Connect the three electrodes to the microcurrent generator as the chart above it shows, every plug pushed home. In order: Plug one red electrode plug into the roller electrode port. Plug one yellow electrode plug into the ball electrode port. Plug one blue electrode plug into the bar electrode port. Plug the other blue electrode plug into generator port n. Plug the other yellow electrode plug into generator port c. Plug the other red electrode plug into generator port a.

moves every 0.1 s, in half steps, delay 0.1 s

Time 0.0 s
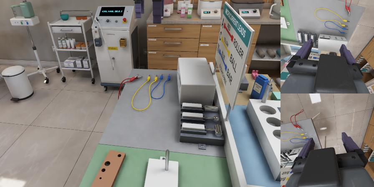C533 R498566553500600500518500598094e581536579 L516547449500600500518500598094e565455400

hold
B502502502
B506506507
B512512515
B519518522
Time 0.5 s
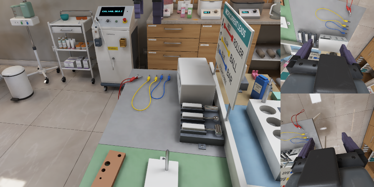C533 R495566548500600500515500599094e577536576 L515548445500600500515500599094e564455397

B525524529
B529530535
B533534541
B538538545
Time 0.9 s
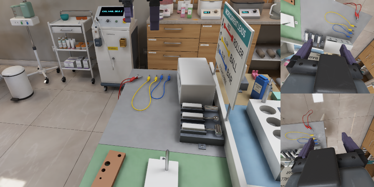C533 R482566527500600500507500600094e564536565 L511548426500600500507500600094e564455385

B541542550
B544546553
B546548556
B547549558
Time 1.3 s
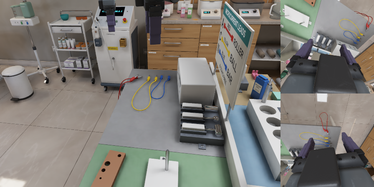C533 R461566482500600500489500599094e533536531 L507548388500600500489500599094e568455355

B547550558
B547550558
B546549557
B544547555
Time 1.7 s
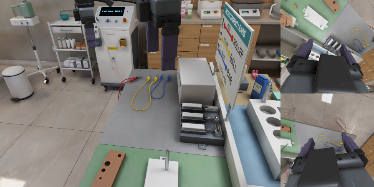C533 R448566434500600500471500596094e510536495 L511547349500600500471500596094e577455328

B542544552
B540540548
B536536543
B531532538
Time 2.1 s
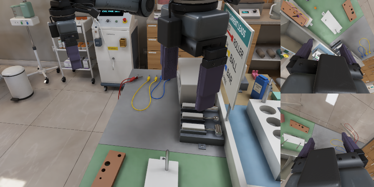C533 R445566397500600500459500591094e499536470 L518547321500600500459500591094e585455311

B525527532
B520523526
B514517519
B508511512
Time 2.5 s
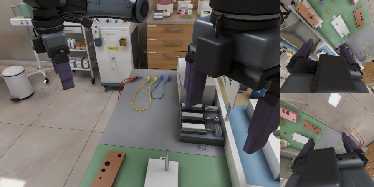C533 R446566369500600500450500587094e492536443 L527547301500600500450500586094e596455296

hold
hold
hold
hold
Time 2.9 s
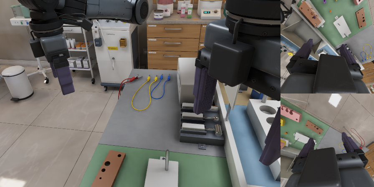C533 R447566368500600500449500586094e492536442 L528548301500600500449500586094e597455295

hold
hold
R505534520500500500460
R512570541500500500460
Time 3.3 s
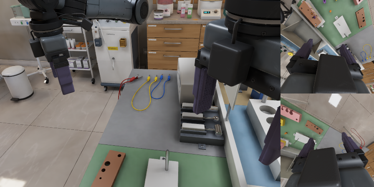C533 R447567368500600500449500586094e492536442 L528547300500600500449500586094e597455295

R517596556500500500460
R516604559
R519604564
R523600573500498500460
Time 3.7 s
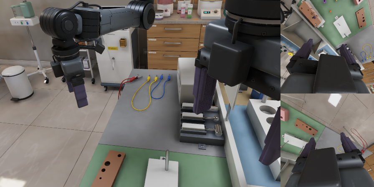C533 R451591382500600500449500586071e501546457 L528547300500600500449500586094e597455295

R528586584502492499460
R533572595505482497470
R536556607506474495500
R540542614508470494500
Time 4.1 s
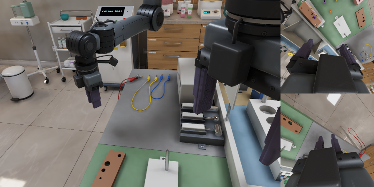C533 R458607402502600503439499579027e512551473 L528547300500600500449500586094e597455295

R543530617510468493500
R543518617510468493500
R544510619509470496500
R545504620509468496500
